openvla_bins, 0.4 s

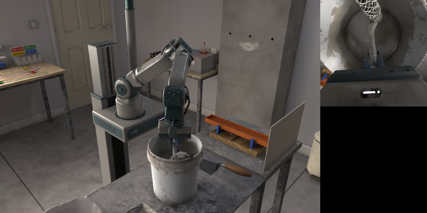R 53 165 993, 3 88 47, -100 1 3, 11. Base. Camera 1567, -2 -91 -42

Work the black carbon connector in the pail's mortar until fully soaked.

130 162 155 139 128 126 0 128 128 128
